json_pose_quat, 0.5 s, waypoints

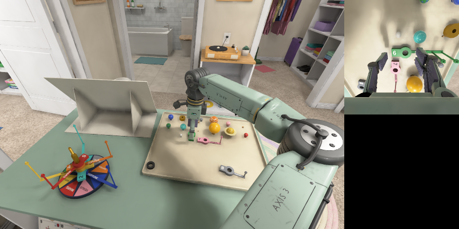R 753 -133 50, 0 0 -100, 97 -24 0, 69. Base. Camera 242 -6 532, 79 -6 -61, -7 -100 0
{"arm": {"position": [0.753, -0.133, 0.050], "rotation": [0.000, -0.788, -0.616, -0.001], "gripper": 0.069}, "base": [0.000, 0.000, 0.000]}

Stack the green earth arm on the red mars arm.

{"arm": {"position": [0.752, -0.132, 0.027]}}
